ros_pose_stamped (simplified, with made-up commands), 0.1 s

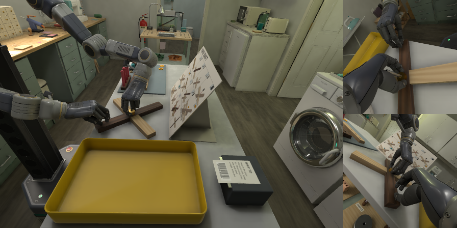R 380 -180 843, 46 21 -86, 78 36 50, 12, tips 15 33 124, 24 60 126, 6 60 125, -10 40 66, -21 39 60. L 480 -97 839, 0 0 -100, 50 87 0, 20, tips 16 -29 124, 24 -64 125, 6 -65 125, -10 -43 56, -22 -42 51. Base. Camera 615 -716 1276, 6 81 -58, 100 -2 6
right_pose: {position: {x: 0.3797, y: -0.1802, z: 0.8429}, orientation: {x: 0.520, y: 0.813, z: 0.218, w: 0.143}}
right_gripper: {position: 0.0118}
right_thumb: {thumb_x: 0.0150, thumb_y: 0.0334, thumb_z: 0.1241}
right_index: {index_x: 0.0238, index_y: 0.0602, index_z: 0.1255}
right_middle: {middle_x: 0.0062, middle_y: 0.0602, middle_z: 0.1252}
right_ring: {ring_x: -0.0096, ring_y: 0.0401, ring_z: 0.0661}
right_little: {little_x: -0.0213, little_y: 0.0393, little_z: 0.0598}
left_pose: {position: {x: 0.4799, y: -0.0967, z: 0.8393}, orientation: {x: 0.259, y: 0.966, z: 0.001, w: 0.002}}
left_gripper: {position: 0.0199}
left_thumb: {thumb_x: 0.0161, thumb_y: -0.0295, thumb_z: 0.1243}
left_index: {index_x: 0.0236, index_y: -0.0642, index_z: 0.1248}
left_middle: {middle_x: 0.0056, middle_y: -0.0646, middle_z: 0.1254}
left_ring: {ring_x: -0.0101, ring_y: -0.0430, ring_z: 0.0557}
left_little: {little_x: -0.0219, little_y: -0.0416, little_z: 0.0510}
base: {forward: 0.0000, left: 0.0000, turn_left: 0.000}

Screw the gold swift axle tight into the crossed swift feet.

right_pose: {position: {x: 0.3789, y: -0.1799, z: 0.8377}, orientation: {x: 0.520, y: 0.814, z: 0.216, w: 0.141}}
right_gripper: {position: 0.0220}
right_thumb: {thumb_x: 0.0154, thumb_y: 0.0232, thumb_z: 0.1260}
right_index: {index_x: 0.0233, index_y: 0.0605, index_z: 0.1249}
right_middle: {middle_x: 0.0062, middle_y: 0.0600, middle_z: 0.1250}
right_ring: {ring_x: -0.0096, ring_y: 0.0403, ring_z: 0.0665}
right_little: {little_x: -0.0210, little_y: 0.0394, little_z: 0.0601}
left_pose: {position: {x: 0.4800, y: -0.0973, z: 0.8399}, orientation: {x: 0.302, y: 0.953, z: -0.002, w: 0.001}}
left_gripper: {position: 0.0051}
left_thumb: {thumb_x: 0.0162, thumb_y: -0.0500, thumb_z: 0.1173}
left_index: {index_x: 0.0224, index_y: -0.0558, index_z: 0.1222}
left_middle: {middle_x: 0.0055, middle_y: -0.0541, middle_z: 0.1214}
left_ring: {ring_x: -0.0102, ring_y: -0.0436, ring_z: 0.0554}
left_little: {little_x: -0.0215, little_y: -0.0416, little_z: 0.0510}
base: {forward: -0.0003, left: 0.0002, turn_left: 0.000}
